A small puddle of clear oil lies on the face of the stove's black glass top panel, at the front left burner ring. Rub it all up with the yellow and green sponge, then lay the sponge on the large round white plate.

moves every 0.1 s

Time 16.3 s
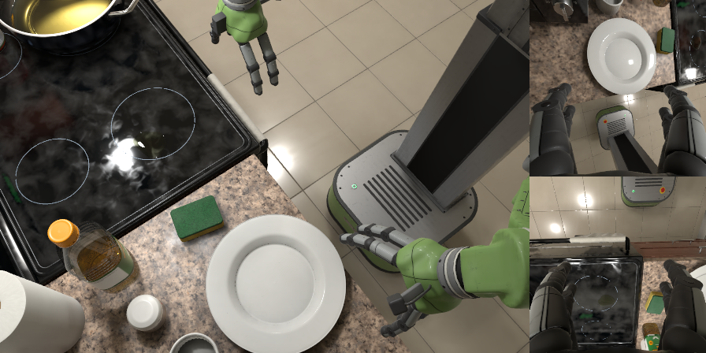C566 R493674386500600500558500418126t518426647i518574647m482574647r482426647e558639417 L544671280458590513461469587126t518574647i518426647m482426647r482574647e618652320

R501499501 L501499501
R500501495500500501500t500506500i500494500m500494500r500506500
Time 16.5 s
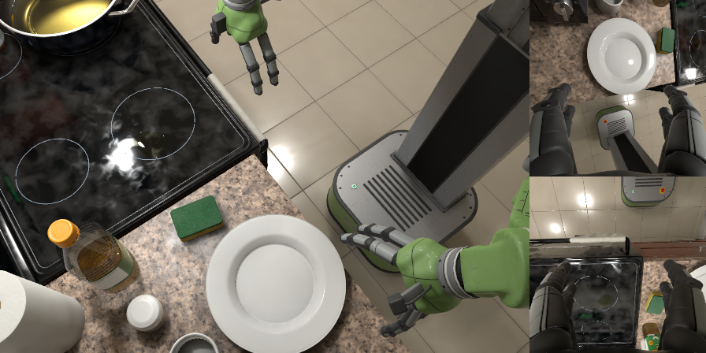C566 R493674386500600500558500418126t518426647i518573647m482573647r482426647e558639417 L544671280458590513460469587126t518574647i518426647m482426647r482574647e618652320

R497503485499501502500t500512500i500489500m500489500r500511500
R494506473497502504500t500511500i500489500m500489500r500511500
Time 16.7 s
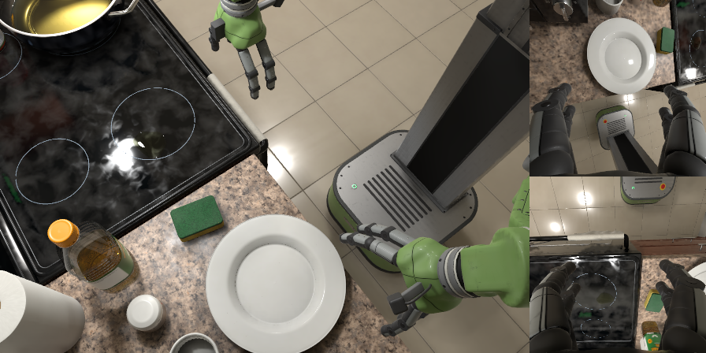C566 R492675382498600499557500418114t518435647i518565647m482565647r482435647e557641415 L544671280458590513460469587126t518574647i518426647m482426647r482574647e618652320

R491508463496503506500t500509499i500490499m500490499r500511499e490516484 L501500500e499499499
R489510457496504508500t500506500i500489500m500489500r500511500
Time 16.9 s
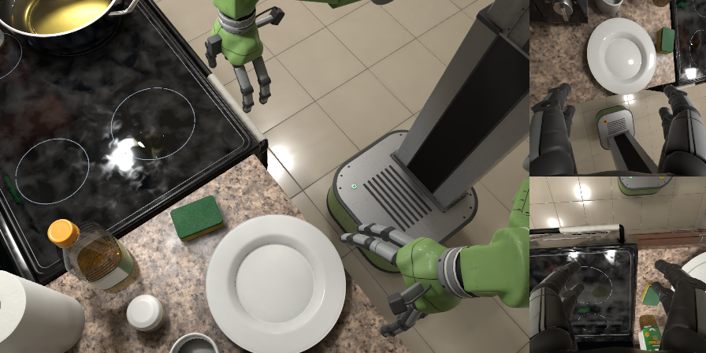C566 R489677373494600497555501416103t518440647i518559647m482559647r482441647e555644412 L544671280458590513460469587126t518574647i518426647m482426647r482574647e618652320

R489510454495505509500t500505500i500490500m500490500r500510500
R489510453494505511500t500506500i500495500m500495500r500505500
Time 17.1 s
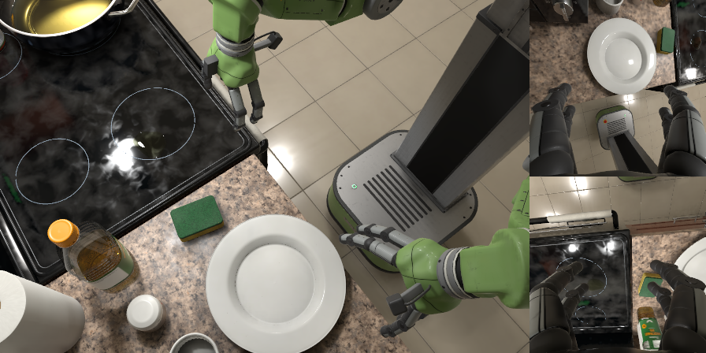C566 R486680363487599494552502414094t518443647i518553647m482553647r482447647e553648407 L544671280458590513460469587126t518574647i518426647m482426647r482574647e618652320

R489511452493505512500t500507500i500497500m500497500r500503500e499515481
R489511452493506511500t500506501i500485500m500485500r500515500
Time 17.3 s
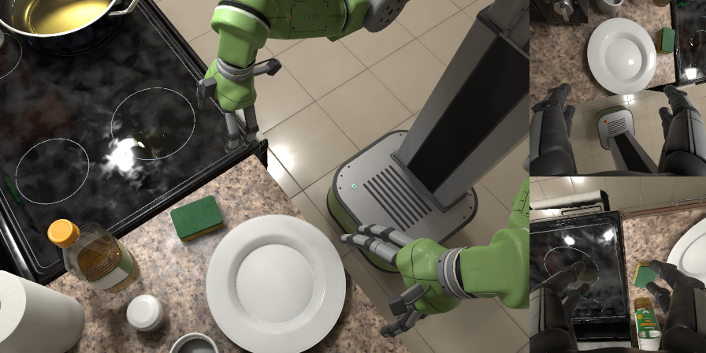C566 R483682353479597491548502412088t518448647i518552647m482552647r482448647e553651403 L544671279458590513460469587126t518574647i518426647m482426647r482574647e618652320

R490510452492506511500t500498500i500499500m500499500r500501500
R489511453493505511500t500499500i500499500m500499500r500501500
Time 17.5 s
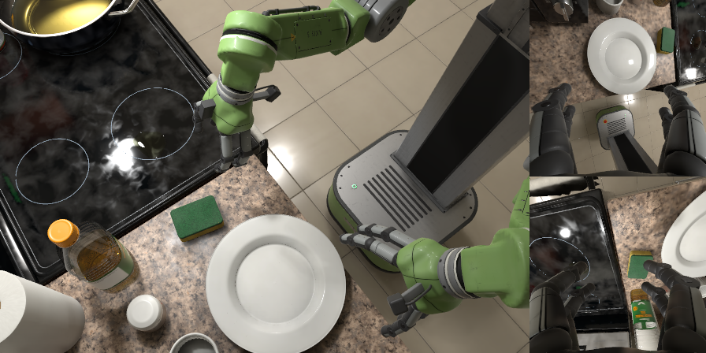C566 R480685342472595488544502410083t518447647i518546647m482546647r482454647e552653398 L545671280458590513460470587126t518574647i518426647m482426647r482574647e618652320

R488512453493505511500t500500499i500506500m500506500r500493500
R488517456494504510500
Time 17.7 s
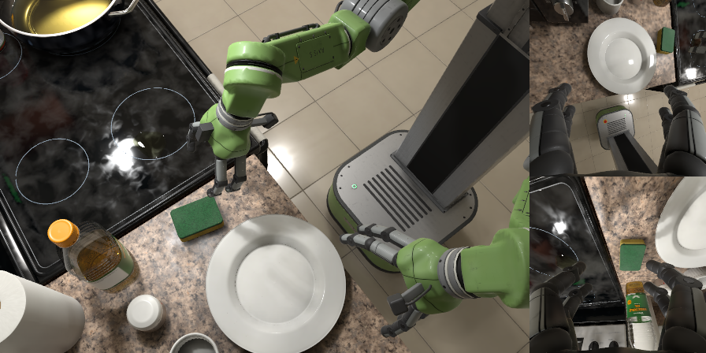C566 R477688332465592486541501409085t518448647i518549647m482549647r482451647e552654394 L544671280458590513460470587126t518574647i518426647m482426647r482574647e618652320

R488525463494503509500
R490528475496502506500
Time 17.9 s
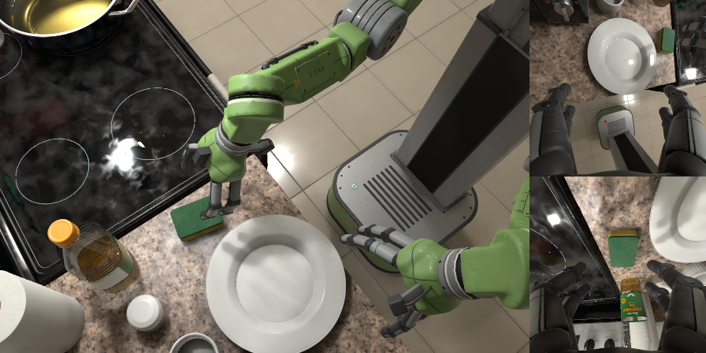C566 R474694325460590484539501408086t518449646i518550647m482550647r482449647e551655390 L544671279458590513460469587126t518574647i518426647m482426647r482574647e618652320

R493527487497501503500
R495518496
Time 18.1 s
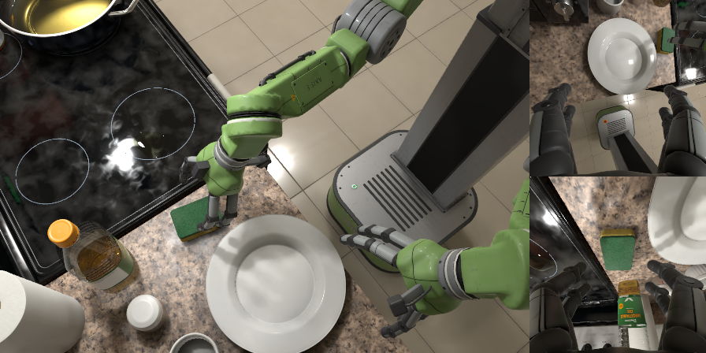C566 R473699322459590483538500408086t518449646i518550647m482550647r482449647e551656389 L544671279458590513460469587126t518574647i518426647m482426647r482574647e618652320

R498508501
hold
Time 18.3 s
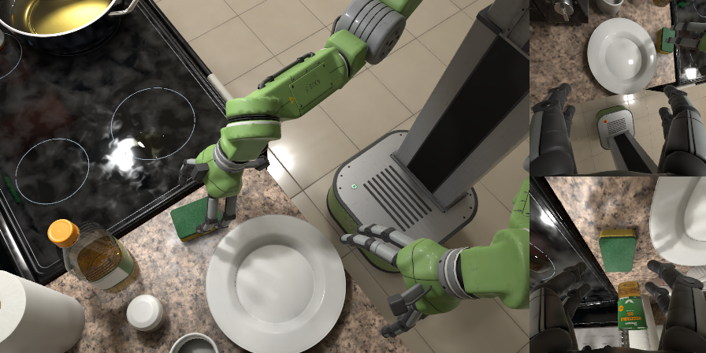C566 R472700322458589483538500408086t518449646i518550647m482550647r482449647e551657389 L544671279458590513460469587126t518574647i518426647m482426647r482574647e618652320

hold
hold
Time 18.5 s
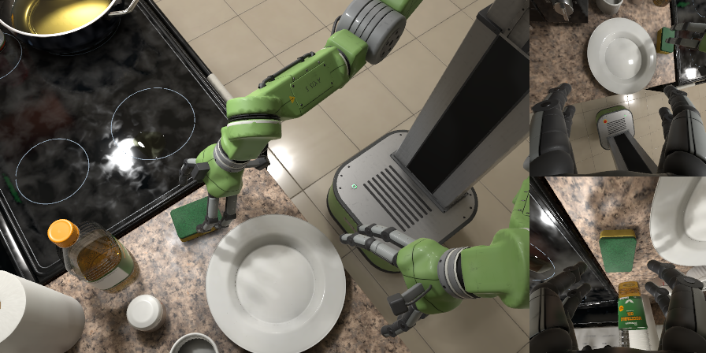C566 R472700322458589483538500408086t518449646i518550647m482550647r482449647e551657389 L545671280458590513460469587126t518574647i518426647m482426647r482574647e618652320

hold
hold
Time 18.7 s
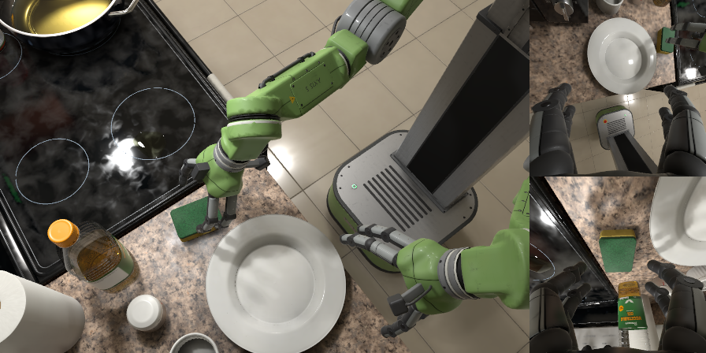C566 R472700322458589483538500408086t518449646i518550647m482550647r482449647e551657389 L545671279458590513460469587126t518574647i518426647m482426647r482574647e618652320

R501499502
hold
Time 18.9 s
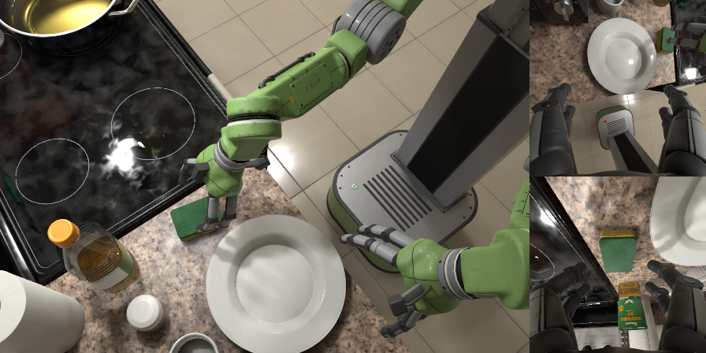C566 R472700322458589483538500408086t518449646i518550647m482550647r482449647e551657389 L544671279458590513460469587126t518574647i518426647m482426647r482574647e618652320

hold
R500501501
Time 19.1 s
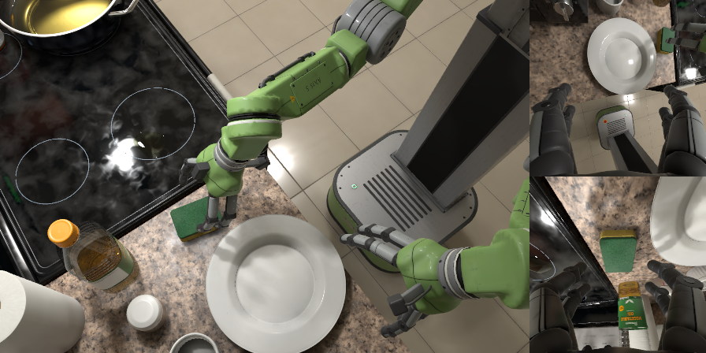C566 R472700322458589482538500408086t518449646i518550647m482550647r482449647e551657389 L544671280458590513461469587126t518574647i518426647m482426647r482574647e618652320

R498511500
R496522499
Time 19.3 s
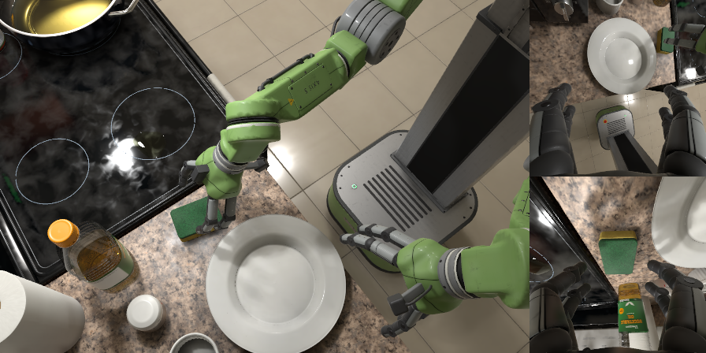C566 R472703322458589483538500408086t518449646i518550647m482550647r482449647e551657389 L545671280458590513461469587126t518574647i518426647m482426647r482574647e618652320

R495528498
R495527498
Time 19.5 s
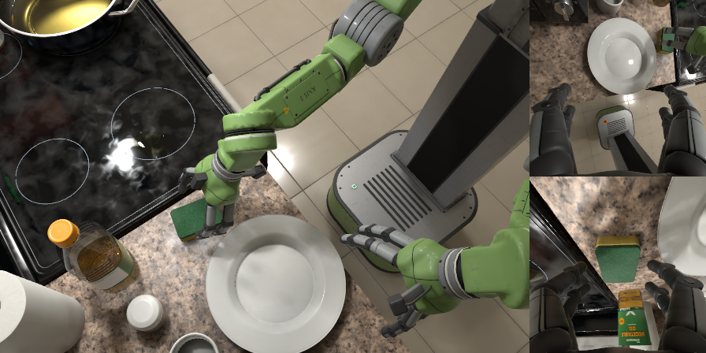C566 R470710321458589483538500408086t518449646i518550647m482550647r482449647e550658388 L544671279458590513460469587126t518574647i518426647m482426647r482574647e618652320

R496522499
R498516500
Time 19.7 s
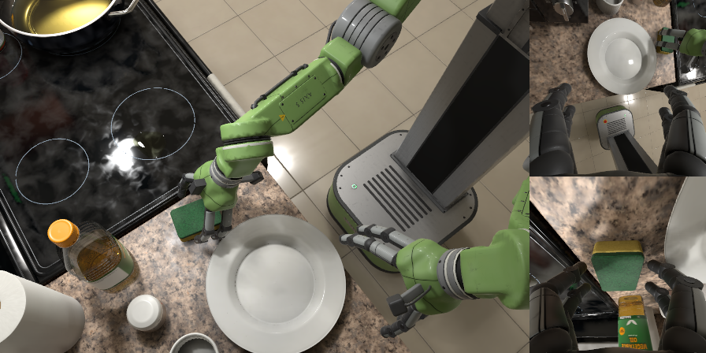C566 R469714321458589483538500408086t518449646i518550647m482550647r482449647e549658388 L544671279458590513460469587126t518574647i518426647m482426647r482574647e618652320

R499508501
hold
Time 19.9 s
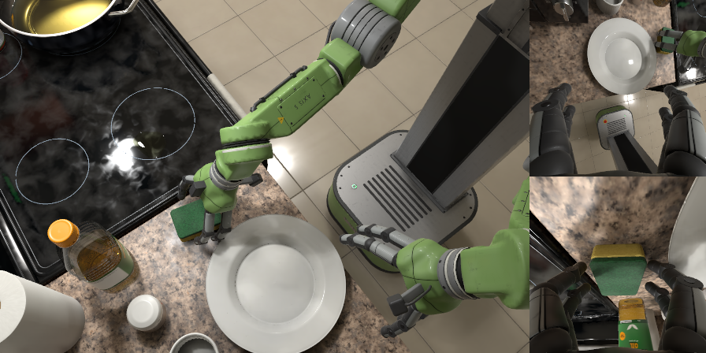C566 R469716321458589483538500408086t518449646i518550647m482550647r482449647e549658388 L544671279458590513461469587126t518574647i518426647m482426647r482574647e618652320

hold
hold
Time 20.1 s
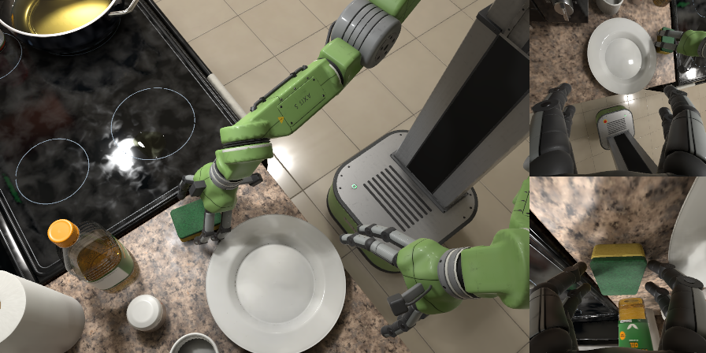C566 R469716321458589483538500408086t518449646i518550647m482550647r482449647e549658388 L545671280458590513461469587126t518574647i518426647m482426647r482574647e618652320

Rt500506501i500498500m500498500r500502500
Rt500511500i500493499m500493499r500507499
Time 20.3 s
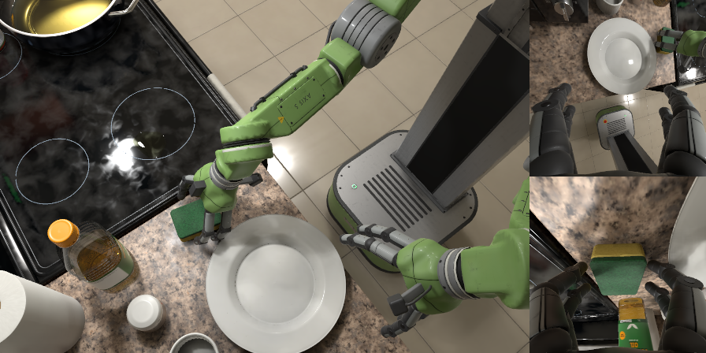C566 R469716321458589483538500408082t518452647i518550647m482550647r482450647e549659388 L544671279458590513461469587126t518574647i518426647m482426647r482574647e618652320

R501499501t500514500i500489500m500489500r500511500
Rt500508500i500488500m500488500r500512500
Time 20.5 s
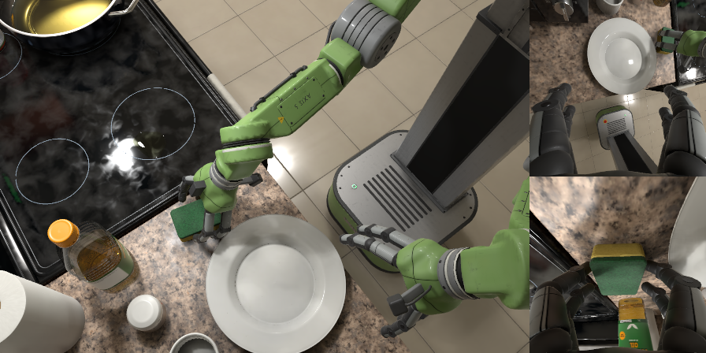C566 R469716321458589483538500408066t518461647i518543647m482543647r482456647e549659388 L544671279458590513461469587126t518574647i518426647m482426647r482574647e618652320

Rt500504500i500488500m500488500r500512500
R501499501t500507500i500488500m500488500r500512500
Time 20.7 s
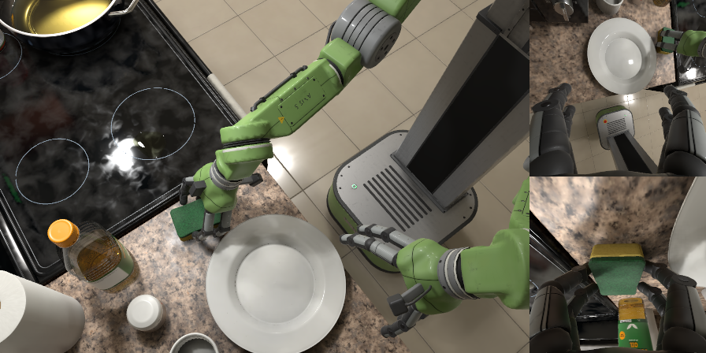C566 R469716321458589483538500408060t518461647i518537647m482537647r482463647e549659388 L544671279458590513461469587126t518574647i518426647m482426647r482574647e618652320

Rt500501500i500499500m500499500r500501500
Rt500507499i500492499m500492499r500508499
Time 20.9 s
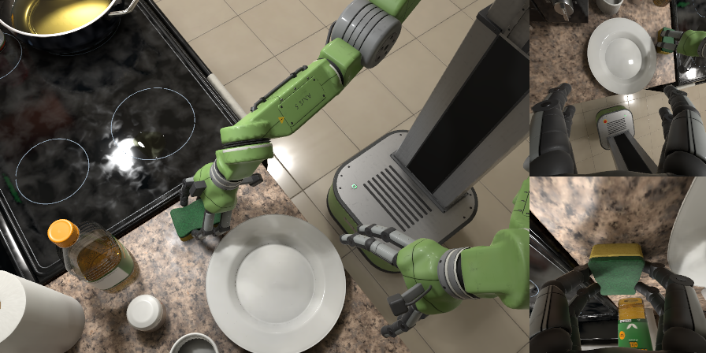C566 R469716321458589482538500408057t518463647i518536647m482535647r482464647e549659388 L545671279458590513461469587126t518574647i518426647m482426647r482574647e618652320

Rt500512498i500485497m500485497r500515497
Rt500515497i500480496m500481496r500519496
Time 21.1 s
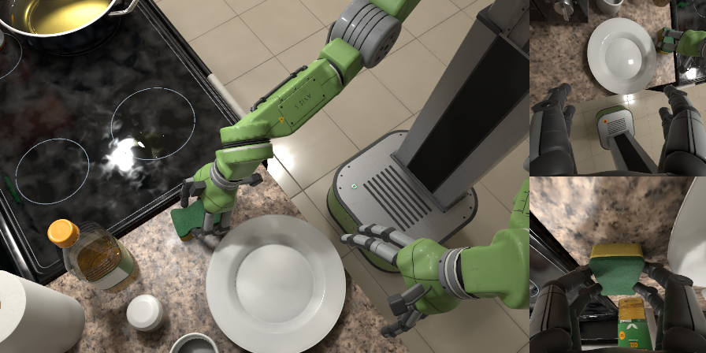C566 R469716321458589483538500408048t518468646i518531646m482529646r482470646e549659388 L544671279458590513461469587126t518574647i518426647m482426647r482574647e618652320

Rt500514497i500481496m500483496r500517496
Rt500513497i500483495m500485496r500515496
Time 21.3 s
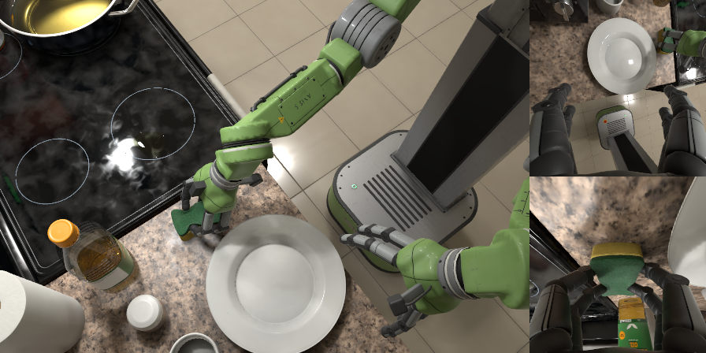C566 R469716321458589482538500408039t518472646i518527646m482523645r482476645e549659388 L544671279458590513461469587126t518574647i518426647m482426647r482574647e618652320

Rt500512498i500484496m500487497r500513497
hold
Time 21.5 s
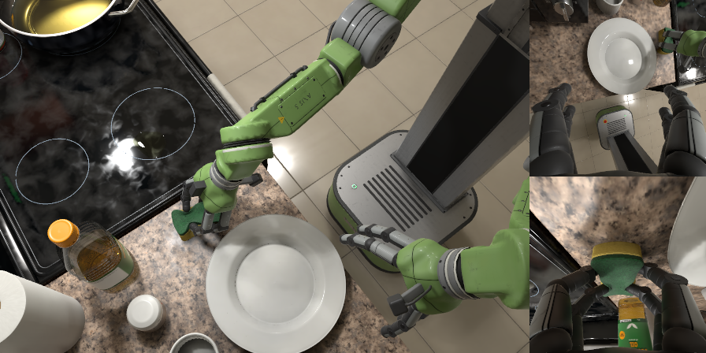C566 R469715321458589482538500408034t518474645i518525645m482521644r482479644e549659388 L544671279458590513461469587126t518574647i518426647m482426647r482574647e618652320

Rt500507499i500490498m500494499r500507499
Rt500505499i500493499m500497500r500503500
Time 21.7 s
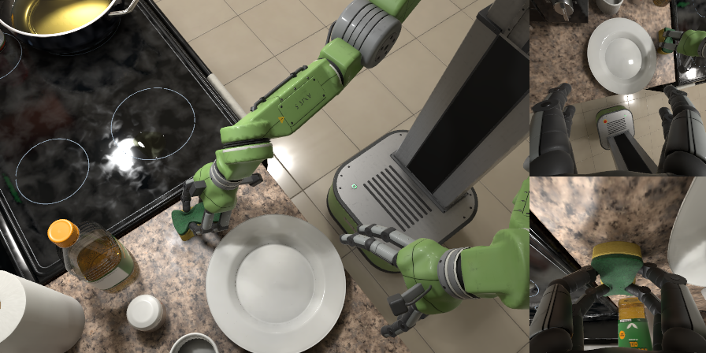C566 R469715321458589482538500408033t518475646i518524645m482520645r482479645e549659388 L545671279458590513461469587126t518574647i518426647m482426647r482574647e618652320

R501498501t500503500i500496500m500499501r500501501
R501489501t500503500i500497500m500500501r500500501
